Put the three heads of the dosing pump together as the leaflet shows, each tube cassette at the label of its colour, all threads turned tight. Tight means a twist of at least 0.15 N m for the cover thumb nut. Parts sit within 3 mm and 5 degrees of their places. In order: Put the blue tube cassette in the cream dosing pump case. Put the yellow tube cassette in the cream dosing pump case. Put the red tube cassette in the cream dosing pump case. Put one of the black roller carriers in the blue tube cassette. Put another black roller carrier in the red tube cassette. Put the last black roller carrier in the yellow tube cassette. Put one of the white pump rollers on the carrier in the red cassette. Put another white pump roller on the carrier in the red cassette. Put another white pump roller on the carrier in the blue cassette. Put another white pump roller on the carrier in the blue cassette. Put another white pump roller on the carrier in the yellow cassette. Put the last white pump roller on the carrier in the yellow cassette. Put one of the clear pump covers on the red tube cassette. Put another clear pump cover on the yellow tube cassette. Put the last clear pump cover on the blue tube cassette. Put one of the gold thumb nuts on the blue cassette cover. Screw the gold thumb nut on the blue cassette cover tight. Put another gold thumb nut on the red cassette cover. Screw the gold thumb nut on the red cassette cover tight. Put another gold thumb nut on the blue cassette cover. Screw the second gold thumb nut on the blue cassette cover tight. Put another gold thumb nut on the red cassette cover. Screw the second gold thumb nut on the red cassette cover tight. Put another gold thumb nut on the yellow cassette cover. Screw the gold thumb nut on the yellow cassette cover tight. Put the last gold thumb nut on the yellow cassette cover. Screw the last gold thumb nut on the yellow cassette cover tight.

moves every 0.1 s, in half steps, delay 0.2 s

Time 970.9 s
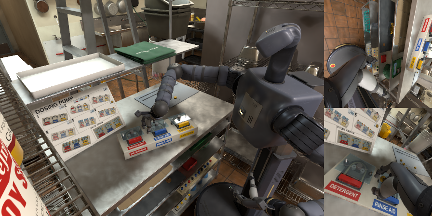C534 R474664446488599494451500587043t515524625i524569626m504596626r487555622l479540559e514603502 L579677371496505600551414506096t515512623i521394624m504394625r487393622l472396602e674651340

R511500503500460500500r499500499
R510500501500460500500r501499499e517488539
R511500503500462500500r502499499e516486534
R512500504500462500500
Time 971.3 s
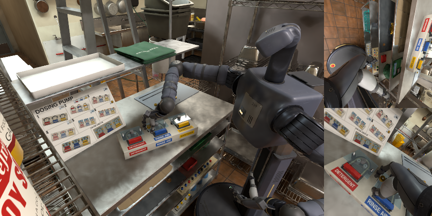C534 R477664447490599490427500569043t515524625i524569626m504596626r486556622l479540559e517601510 L579677371496505600551414506096t515512623i521394624m504394625r487393622l472396602e674651340

R512498504500462500500
R510500505499462498500
R509500506497460499500
R509500506498460501500
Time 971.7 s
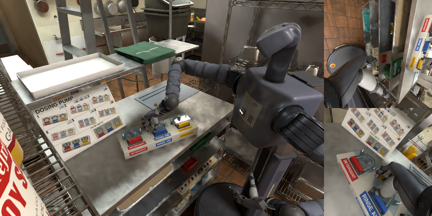C534 R479664448494599488412500548043t515524625i524569626m504596626r487555622l479540559e522600518 L579677371496505600551414506096t515512623i521394624m504394625r487393622l472396602e674651340

R510500508500462500500
R509500506500464500500e527490537
R505500504500478500500e517494520
hold
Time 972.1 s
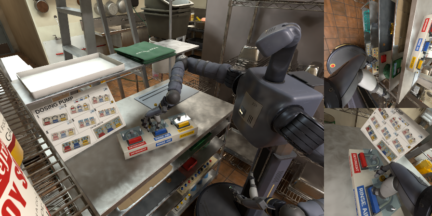C534 R481664449497599487402500521043t515524625i524569626m504596626r487555622l479540559e528599527 L579677371496505600551414506096t515512623i521394624m504394625r487393622l472396602e674651340

hold
hold
hold
Rm500493500r500507500
